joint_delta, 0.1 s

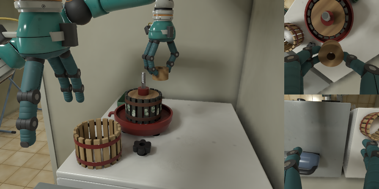R joints 147 56 -82 97 124 -98 -16, 435 -62 251, 0 0 -100, 0 100 0, 126, tips 0 -75 146, 12 74 147, -12 74 147. L joints 148 67 -112 61 -59 98 58, 594 321 231, -1 0 -100, 78 63 -1, 40, tips 0 28 144, 12 -30 146, -12 -29 146. Torso joints 383. Base. Camera 605 -362 394, -10 93 -34, 99 10 0

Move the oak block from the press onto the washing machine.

L462451479473519442590485t500465485i500529490m500528491 B500500500
